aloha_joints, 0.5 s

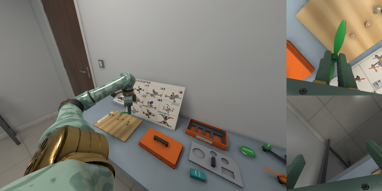R joints 148 81 -133 125 -117 107 -173, 398 -379 137, 0 -1 -100, 0 100 -1, 110. L joints -33 73 62 108 137 -140 33, 335 561 138, 0 -1 -100, 40 92 -1, 13. Torso joints 236. Base. Head 60 26. Camera 156 80 501, 45 78 -44, 86 -50 0
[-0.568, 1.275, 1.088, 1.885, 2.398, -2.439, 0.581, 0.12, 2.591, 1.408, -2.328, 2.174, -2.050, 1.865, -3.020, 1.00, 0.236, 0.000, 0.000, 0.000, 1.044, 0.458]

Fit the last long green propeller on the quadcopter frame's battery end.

[-0.570, 1.274, 1.091, 1.889, 2.400, -2.441, 0.585, 0.00, 2.592, 1.410, -2.328, 2.173, -2.051, 1.866, -3.022, 1.00, 0.236, 0.057, -0.032, -0.218, 1.043, 0.458]
